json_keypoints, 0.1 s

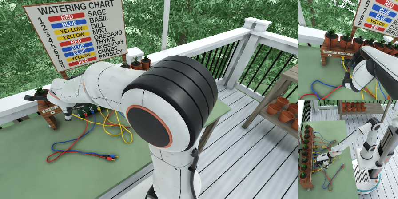R 614 197 178, 11 28 -95, 92 -38 0, 10, tips 25 44 155, 25 89 157, 9 62 105, -14 57 94, -31 55 84. Base. Head -33 44. Camera 10 112 721, 61 -39 -69, -54 -84 0
{"arm": {"points": [600.1, 163.6, 292.4, 599.8, 202.6, 177.9, 627.4, 191.1, 177.8], "thumb": [24.6, 44.3, 154.8], "index": [24.7, 89.3, 156.5], "middle": [9.1, 61.8, 105.0], "ring": [-13.9, 57.3, 93.8], "little": [-30.6, 55.5, 84.2]}, "base": [0.0, 0.0, 0.000], "head": [-0.571, 0.766]}

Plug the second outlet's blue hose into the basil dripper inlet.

{"arm": {"points": [595.0, 157.6, 290.6, 586.6, 196.1, 176.3, 615.6, 188.9, 175.7], "thumb": [24.7, 44.4, 154.8], "index": [24.3, 89.5, 156.2], "middle": [8.3, 62.2, 105.2], "ring": [-14.0, 57.3, 94.0], "little": [-29.8, 55.3, 83.4]}}
